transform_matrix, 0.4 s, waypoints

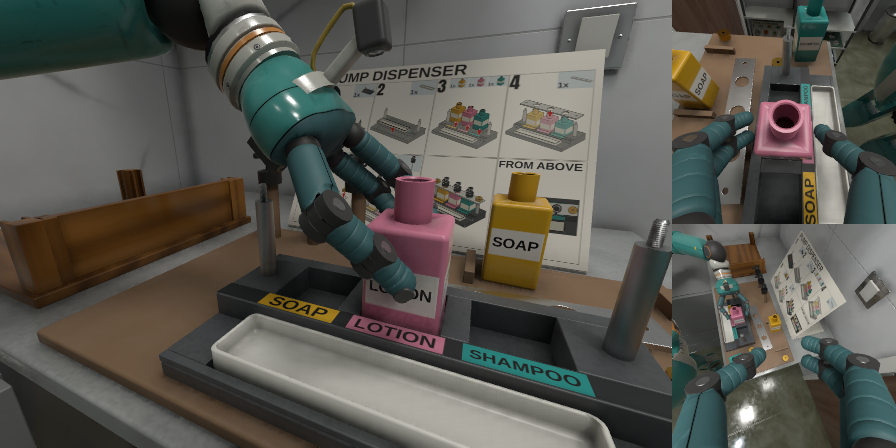R 359 -349 436, 50 47 -73, 78 -61 14, 38, tips 0 -28 145, 12 26 147, -12 26 147. L 394 -29 89, -24 -65 -72, -94 35 0, 65, tips 0 42 145, 12 -41 146, -12 -41 146. Base. Head 4 17. Camera 201 6 166, 95 6 -30, 6 -100 0
right matrix: 0.381 0.781 0.495 0.359 0.638 -0.610 0.470 -0.349 0.669 0.136 -0.730 0.436; gripper: 0.038; thumb: 0.000 -0.028 0.145; index: 0.012 0.026 0.147; middle: -0.012 0.026 0.147
left matrix: -0.249 -0.938 -0.242 0.394 -0.672 0.347 -0.654 -0.029 0.697 0.000 -0.717 0.089; gripper: 0.065; thumb: 0.000 0.042 0.145; index: 0.012 -0.041 0.146; middle: -0.012 -0.041 0.146
base: 0.000 0.000 0.000
head: 0.065 0.305

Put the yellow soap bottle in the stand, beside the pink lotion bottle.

right matrix: 0.381 0.781 0.495 0.359 0.638 -0.610 0.470 -0.349 0.669 0.137 -0.730 0.436; thumb: 0.000 -0.029 0.146; index: 0.012 0.027 0.147; middle: -0.012 0.027 0.147
left matrix: 0.092 -0.992 0.083 0.408 -0.707 -0.124 -0.697 -0.046 0.702 0.005 -0.713 0.155; gripper: 0.066; thumb: 0.000 0.043 0.145
